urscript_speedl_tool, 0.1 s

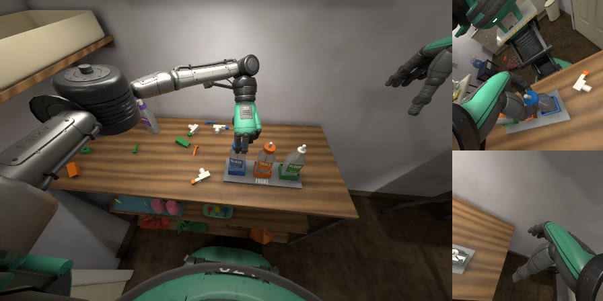R 396 190 310, 0 100 0, 28 0 96, 96, tips 15 -12 123, 21 106 124, 4 106 125, -13 107 122, -28 104 102. L 39 376 323, 0 100 0, -5 0 100, 27, tips 22 -25 124, 24 -69 125, 5 -64 125, -10 -41 57, -22 -41 52. Base. Camera 546, -1 78 62, 100 1 0

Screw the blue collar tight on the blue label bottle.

speedl(in_tool([0.000, 0.000, 0.000, 0.00, 0.00, 0.00]), a=5) # right
rq_move(0) # right
set_thumb([0.000, 0.000, 0.000]) # right
set_index([0.000, 0.000, 0.000]) # right
set_middle([0.000, 0.000, 0.000]) # right
set_ring([0.000, 0.000, 0.000]) # right
set_little([0.000, 0.000, 0.000]) # right
speedl(in_tool([0.000, 0.000, 0.000, 0.00, 0.00, 0.00]), a=5) # left
rq_move(222) # left
set_thumb([0.029, 0.071, 0.030]) # left
set_index([0.010, -0.039, 0.014]) # left
set_middle([0.001, -0.024, 0.011]) # left
set_ring([0.000, 0.000, 0.000]) # left
set_little([0.000, 0.000, 0.000]) # left
set_base([0.000, 0.000, 0.00])
